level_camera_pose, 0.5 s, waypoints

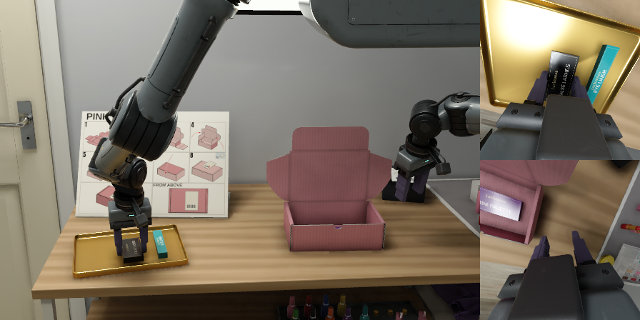R 414 520 1303, -1 95 31, 85 -16 50, 47. L -261 635 1235, -5 98 17, 96 0 28, 47. Base. Camera 655, 0 32 95, 100 0 0
R603630576499595531585484550047 L435659559495598517596500528047 B500500500

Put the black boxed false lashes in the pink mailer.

L439650560496598517597500523045
